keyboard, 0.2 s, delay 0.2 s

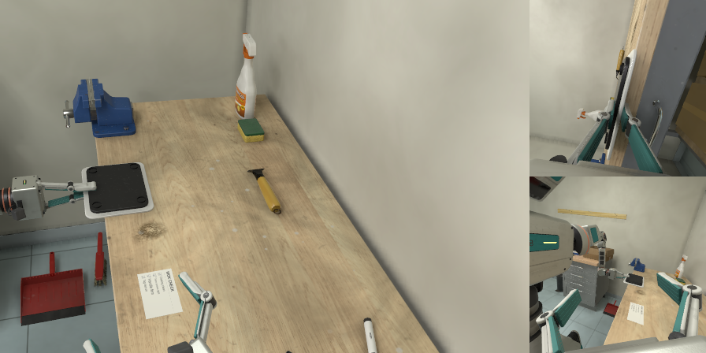R -126 604 485, -56 7 82, 76 -34 55, 144. L -382 864 1073, 95 0 32, 0 100 0, 14. Camera 1753, 5 58 81, 100 -9 0

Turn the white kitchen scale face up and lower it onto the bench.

L> d11 r37 w13 k6 l2 x14
